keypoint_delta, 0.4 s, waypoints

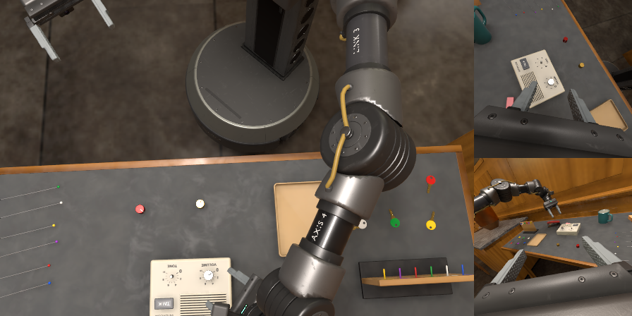R -293 695 415, 54 19 -82, -84 7 -54, 110. L -23 798 -46, -49 81 32, 56 0 83, 61. Camera 966, 0 97 25, 100 0 0

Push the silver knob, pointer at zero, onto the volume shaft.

done
